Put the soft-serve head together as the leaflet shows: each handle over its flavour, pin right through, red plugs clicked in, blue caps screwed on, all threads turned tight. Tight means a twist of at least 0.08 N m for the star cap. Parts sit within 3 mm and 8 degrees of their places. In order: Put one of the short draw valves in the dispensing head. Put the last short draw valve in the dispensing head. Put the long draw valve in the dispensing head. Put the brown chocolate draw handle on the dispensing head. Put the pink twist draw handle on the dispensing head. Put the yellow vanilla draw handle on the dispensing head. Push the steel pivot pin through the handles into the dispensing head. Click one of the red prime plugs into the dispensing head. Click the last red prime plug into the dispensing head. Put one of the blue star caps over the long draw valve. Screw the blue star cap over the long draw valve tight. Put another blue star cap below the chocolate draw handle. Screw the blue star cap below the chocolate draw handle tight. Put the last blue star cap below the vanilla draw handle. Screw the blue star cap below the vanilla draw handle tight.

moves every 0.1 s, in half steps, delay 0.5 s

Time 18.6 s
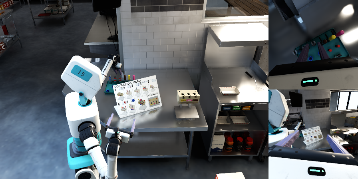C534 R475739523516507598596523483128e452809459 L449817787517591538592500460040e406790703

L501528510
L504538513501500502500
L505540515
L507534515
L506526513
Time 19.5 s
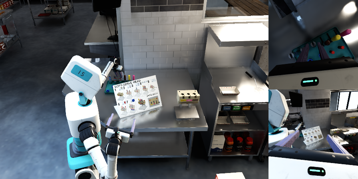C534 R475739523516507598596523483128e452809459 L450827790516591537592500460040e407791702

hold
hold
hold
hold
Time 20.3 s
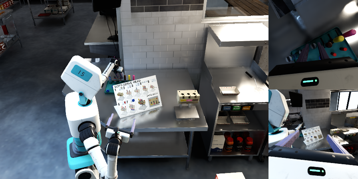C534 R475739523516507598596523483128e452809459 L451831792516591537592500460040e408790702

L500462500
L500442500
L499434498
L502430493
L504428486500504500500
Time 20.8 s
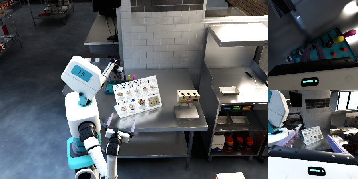C534 R475739523516507598596523483128e452809459 L450830792516591537592501460024e408790702

L506422475500506500500
L510416465499506498500
L512412458500508500500
L513410456500510500500
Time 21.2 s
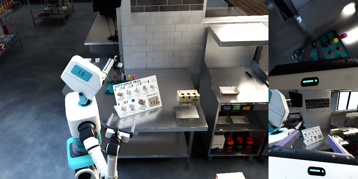C534 R475739523516507598596523483128e452809459 L450818792516591537592501460024e409784703

L512408454500508500500
L510412455500508500500
L510430461500508500500
L510448467499506498500e501474497
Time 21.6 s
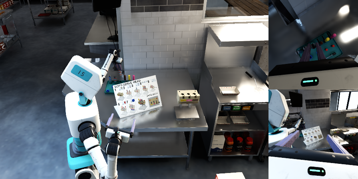C534 R475739523516507598596523483128e452809459 L452800786518591537590500456024e411778704

L510456472499504498500e475474508
L507456470500504500500e453464517
L507456462500506500500e445460518
L510458455499508498500e448458515
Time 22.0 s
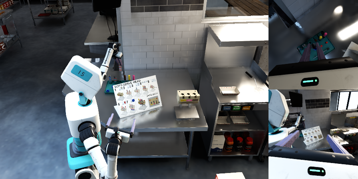C534 R475739523516507598596523483128e452809459 L454782777519591536587501451024e415770703

L513460449497508499500e456460506
L515458438497508499500e461454502
L519458424497508499500e460456499
L521468415497508499500e468462498
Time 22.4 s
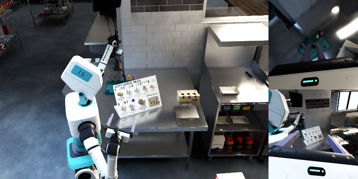C534 R475739523516507598596523483128e452809459 L457770769521591536585501447024e411764704

L522480413497510499500e474472498
L517490429e480482498
L513494449498504501500e491490497
L508498472498504501500
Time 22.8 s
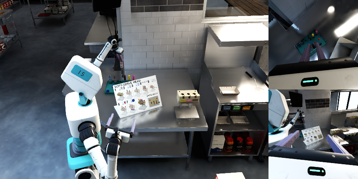C534 R475739523516507598596523483128e452809459 L460761756523591534582501443024e401754706

hold
hold
hold
B500500496
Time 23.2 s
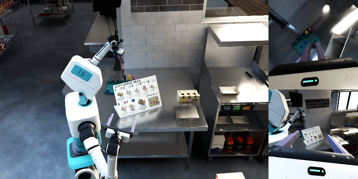C534 R475739523516507598596523483128e452809459 L464757741525591533579501439024e395748706

B500500488
B501500479
R499500498 L503498497 B502500470
B502500461
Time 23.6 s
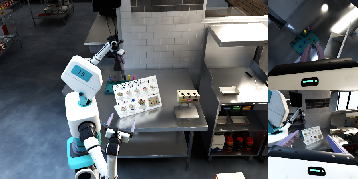C534 R475739523516507598596523483128e452809459 L465757738525592531578500437024e395747705

B502500452
R499500498 B502500445
R499500498 B502500439
L502500499 B503500434
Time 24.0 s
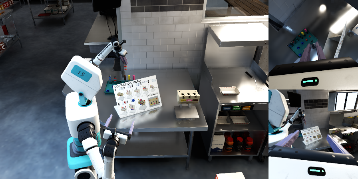C534 R474739520520507598595522479128e449809457 L471757735526592531576500435024e400747705

B503500429
B503499425
L499498498 B504499423
R497500499 B504500421
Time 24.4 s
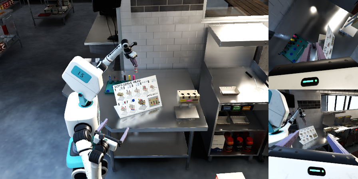C534 R465739507536507593590523464128e433809450 L498757719531592526564500423024e420747702

B503500421
B503500423
B503500425
B503500428
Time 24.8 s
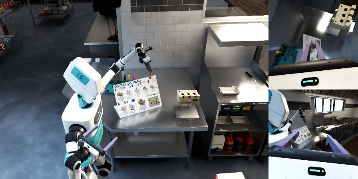C534 R450739492556507583580523444128e407809443 L531757691536592518545500411024e450747692

L500498500499500498500 B503500433
R500500500 B503500438
B502500444
L499500503 B502500452
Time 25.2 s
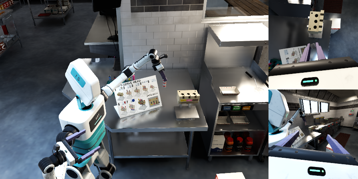C534 R431739479574507567564523427128e377809443 L557757653539592509522500402024e479747674

B502500460
B502500468
R503500501 B501500477
B500500487
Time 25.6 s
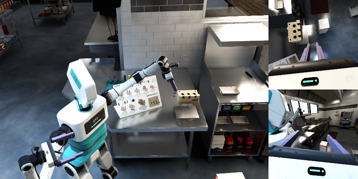C534 R415739473585507552550523416128e352809449 L571757621541591502504500400024e500747654

L499498504 B501500497
B507500508
R502500499 B518500519
L503502497 B529500529
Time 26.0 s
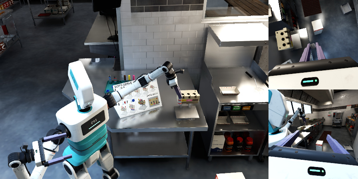C534 R402739471591507540538523410128e337809455 L577757596540591496490500400024e511747639

R507502496 L504504499 B539501539
B547502548
B554503556
L503500501 B559503562
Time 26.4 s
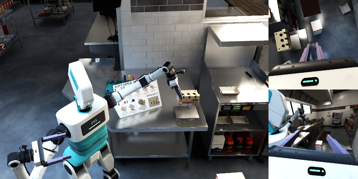C534 R402739471592507540537522410128e337809455 L577757595541591496490500401024e513747637

B563504566
B565504567
B565504567
R501500502 B562504565
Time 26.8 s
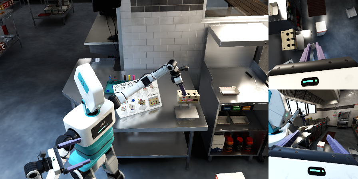C534 R432739460585507552549522416128e363809438 L587757609541591501503500400024e516747640

L498500501 B558504561
B553503555
B546502548
B537501539
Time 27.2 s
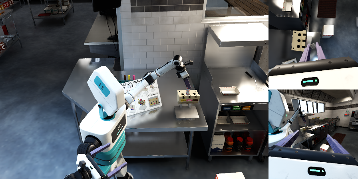C534 R476739454573507568566523428128e412808418 L598757630540591510524500403024e522747647

L497496499 B527501529
L497496499 B517500518
R493498498 L499498498
hold
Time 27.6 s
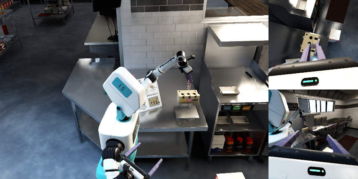C534 R517739456559507581578523441128e462809409 L604757652537591517541500409024e526747654

hold
R500500500
hold
hold
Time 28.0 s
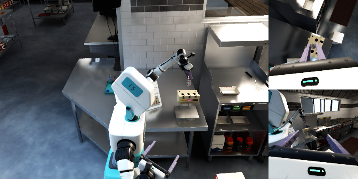C534 R533739459552507585582523447128e487809408 L605757661536591519548500412024e528747658

hold
L504506501500490500500
L513514500500480500500
L516518499500474500500
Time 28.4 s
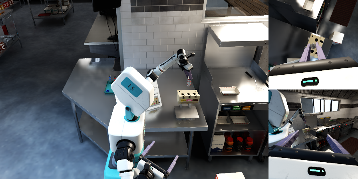C534 R532739458553507585582522447128e487808408 L605757660536591520548500412024e528747658

L518520498500470500500
L518522498500468500500
L518522498500468500500
L518524498502466499500
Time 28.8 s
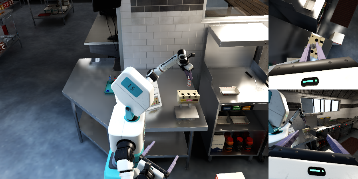C534 R532739458553507585582522447128e487809408 L606758661534591521553500415024e528747658

L518522498502466499500
L518522498500468500500
L516522499499468498500
L516528497500468500500
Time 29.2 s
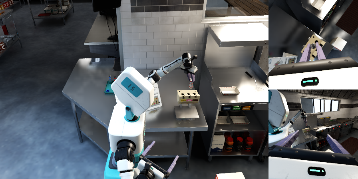C534 R533739458553507585582523447128e487809408 L610763660528592529571500429024e533747655

L516530497500472500500
L510532499502484499500
L504530499502494499500e497508505
L500518500
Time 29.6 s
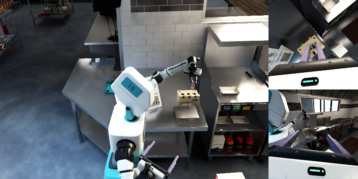C534 R533739458553507585582523447128e487809408 L614767660521591535585501447024e539747650

L500504500497500499500
hold
hold
L501484504
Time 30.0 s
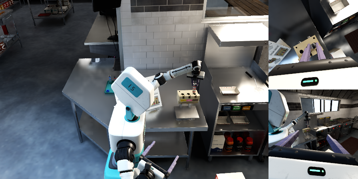C534 R533739458553507585582523447128e487809408 L617775660514591539594501465024e543749647

L504472507
L507492508
L508518510503502501500
L504520507
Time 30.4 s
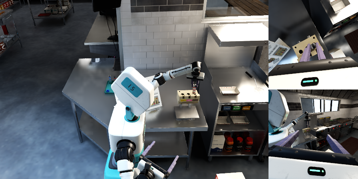C534 R533739458553507585582523447128e487809408 L617777660514591538594500466024e542749648

L501508502500500500500
hold
hold
L500508500
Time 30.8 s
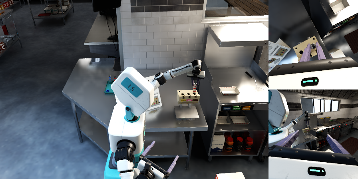C534 R532739458553507585582523447128e487809408 L618775661514591538594500466024e543748646

L500516500
L500518500
L499520498
L499530498
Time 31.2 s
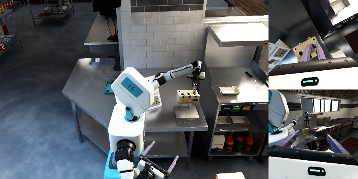C534 R532739458553507585582523447128e487809408 L619777662514591539594501465024e543749647

L500542500
L499548503
L500546500
L500536500
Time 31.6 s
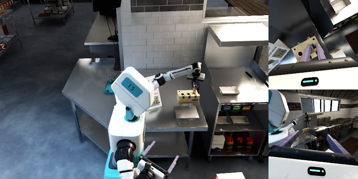C534 R533739458553507585582523447128e487809408 L619780662514591539594501465024e543751648

L500524500
L499512498
hold
hold
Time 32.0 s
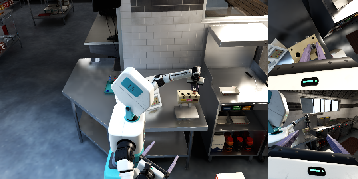C534 R533739458553507585582523447128e487809408 L619790662514591539594501465024e541755650

hold
L500500500500500500500
hold
hold
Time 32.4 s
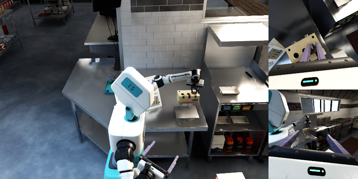C534 R532739458553507585582522447128e487809408 L619794662514591539594501465024e540758652

hold
L500500500500500500510
L500500500500500500509
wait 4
L500496500
L499482496498500501500
L496464493
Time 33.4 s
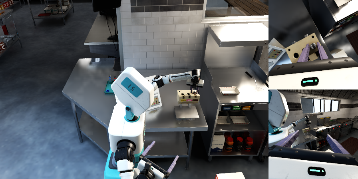C534 R533739458553507585582523447128e487809408 L619794662514591539594501465034e540758652

L494448489
L496438489
L498436492
L499440498
L501452502
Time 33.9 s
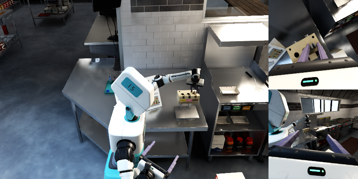C534 R533739458553507585582523447128e487809408 L619792662514591539594501465033e541757651

L501468504
hold
hold
hold
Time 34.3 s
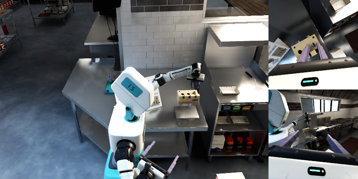C534 R533739458553507585582523447128e487809408 L618778659514591538594500465033e543752648

L500500500
hold
B497500497
B490500492
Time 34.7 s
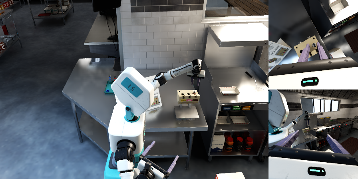C534 R533739458553507585582523447128e487809408 L618772660514591538594501465033e544748645

B481500485
B473501478
L499498498 B466501471
B459501466
R497500499 B452501461
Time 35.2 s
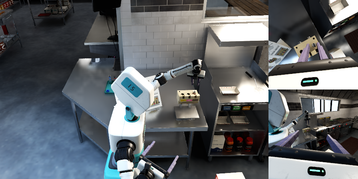C534 R532739458553507585582523447128e486809408 L618772659514591538594501465033e544748645

B446502456
B441503451
B438503448
L500500500 B435503446
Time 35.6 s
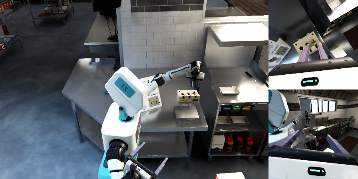C534 R519739456557507582579523443128e467809409 L615772653515591537592501460033e540748641

B433504444
B431504443
B431504443
L500500500 B432504444
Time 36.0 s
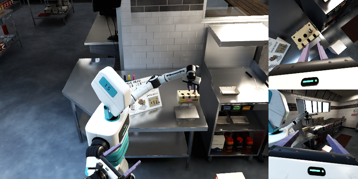C534 R486739454567507574571523433128e427809415 L607772637520591535586501449033e531748635

R500500500 B435503445
B438503447
B441503451
B445502455
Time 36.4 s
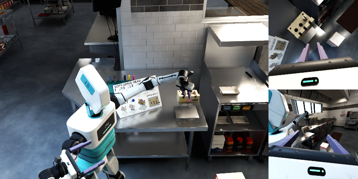C534 R444739459579507561558523422128e377809430 L594772618526591531576501435033e518748629

B451502459
B458502464
L503502501 B465501470
R504500501 B472500477
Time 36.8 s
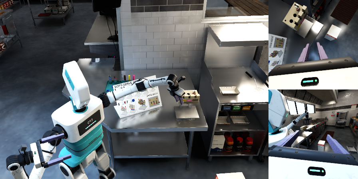C534 R396739472589507545542523412128e332809453 L575772599532591526562501422033e505748625

R504500499 B479500483
L503500501 B488500490
L503502501 B495500497
B498500506
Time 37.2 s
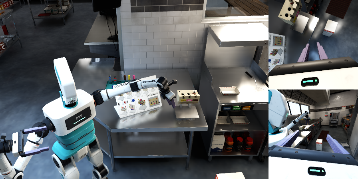C534 R367739487594507533530522407128e301809476 L560772590535591521551501414033e494748624

B496500515
B492500525
R501500504 B488499535
L499500504 B485499544
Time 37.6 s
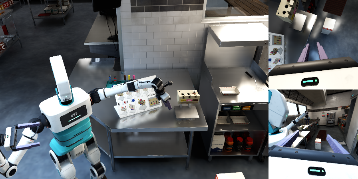C534 R355739494596507528525522406128e288809487 L554772586536591519547501412033e489748624

B483499551
B481499558
L501500502 B479499565
B477499571
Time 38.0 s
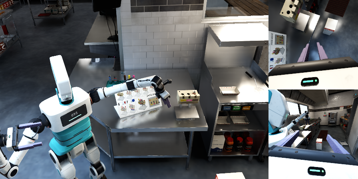C534 R359739495595507532529523407128e291808485 L553772596535591521550501414033e487748631

L499498503 B476499574
B475498576
R500500500 B475498578
B475498579
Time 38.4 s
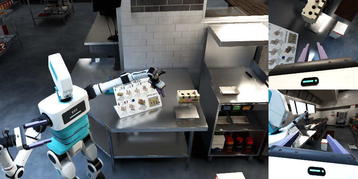C534 R369739501588507546544523413128e303809481 L544772631531591526563501422033e474748656

B475498577
B476498574
B477499570
B479499566
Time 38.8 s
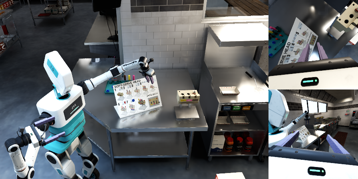C534 R381739512576507565562523425128e322809478 L523772679524591532579500439033e448748687

B481499560
B483499553
L501500497 B485499544
R499500498 B488500536
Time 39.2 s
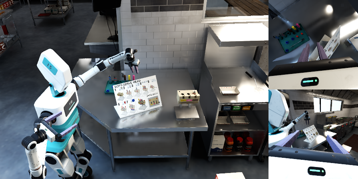C534 R391739527558507581578523442128e342809479 L489772723516591537591500459033e415748712

B492500527
L504502499 B495500517
R501500497 L505500496
hold
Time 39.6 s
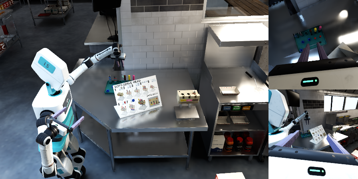C534 R396739540542507591588523458128e357809484 L455772750509591539597500477033e385748726

hold
hold
hold
hold
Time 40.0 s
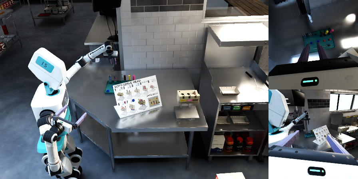C534 R398739546534507594591522466128e364809487 L439772761506591540599500486033e370748731

hold
L497518511500508500500
L494538525500516500503
L490562541498524501500
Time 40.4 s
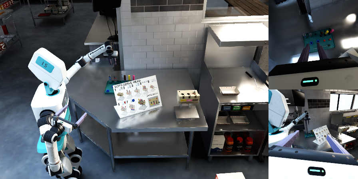C534 R398739545534507594591523466128e364808486 L439772760505591540599501486033e370748730

L490580552496532501505
L487588557498536501500
L487590557497538499500
L486590559497538499500
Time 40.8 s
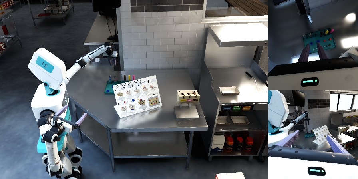C534 R398739545534507594591523466128e364808487 L439774761506591540599501483033e369749731

L485588557498538501500
L489582550498534501500
L493572542498526501500
L499556530500516500500
